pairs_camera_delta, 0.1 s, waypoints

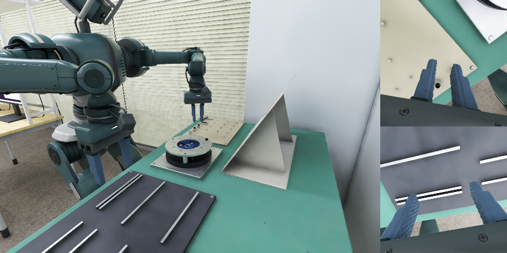R -174 98 465, 3 93 36, -46 34 -82, 71. L 33 -33 874, 3 94 35, -99 7 -10, 21. Base. Camera 363, -3 -94 -35

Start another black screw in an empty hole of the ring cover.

R: position x=+0 y=+0 z=+1 | L: position x=-3 y=-4 z=+16 rotation rx=-0.4 ry=-15.4 rz=-5.7 | base forward=+0 left=+0 turn_left=+0.0
